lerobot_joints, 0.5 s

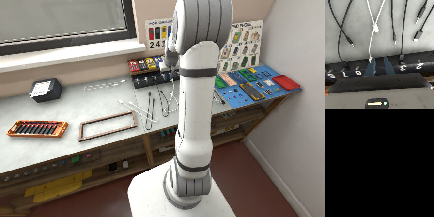R joints 19 21 106 4 38 -12, 590 -170 69, 26 -5 -96, 16 99 -1, 25. Torso joints 325. Base. Camera -6 120 572, 59 -25 -77, -39 -92 0
{"j1.pos": 18.7, "j2.pos": 20.9, "j3.pos": 105.9, "j4.pos": 3.5, "j5.pos": 37.9, "j6.pos": -12.1, "grip.pos": 22, "t1.pos": 325.2, "forward.pos": 0.0, "left.pos": 0.0, "turn_left.pos": 0.0}

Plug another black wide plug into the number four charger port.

{"j1.pos": 5.0, "j2.pos": 14.7, "j3.pos": 114.1, "j4.pos": -6.6, "j5.pos": 36.4, "j6.pos": 19.0, "grip.pos": 22, "t1.pos": 325.2, "forward.pos": 0.2, "left.pos": 0.0, "turn_left.pos": 0.0}
